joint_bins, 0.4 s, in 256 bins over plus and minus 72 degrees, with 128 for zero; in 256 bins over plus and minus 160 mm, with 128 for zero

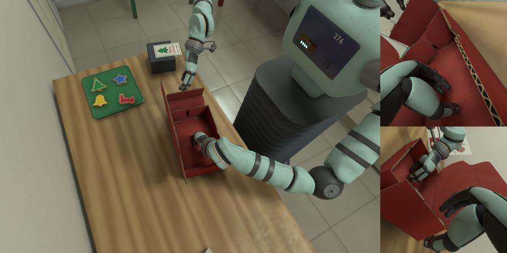R joints 35 72 -44 129 57 -42 14, 443 -180 139, 45 3 -89, 42 87 24, 46, tips 12 10 104, 18 68 105, 3 68 105. L joints 43 25 -41 85 89 -76 -25, 475 25 16, 9 -5 -99, -6 100 -5, 24, tips 13 -21 105, 18 -58 106, 4 -57 105. Torso joints 296. Base. Camera 680 285 759, -25 -41 -87, -89 44 5

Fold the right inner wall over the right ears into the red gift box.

71 96 163 120 54 170 137 145 128 128 128 128 128 128 128 128 128 128 128 128 128 128 128 128 85 128 128 128 128 128 128 128 128 128 128 128 128 128
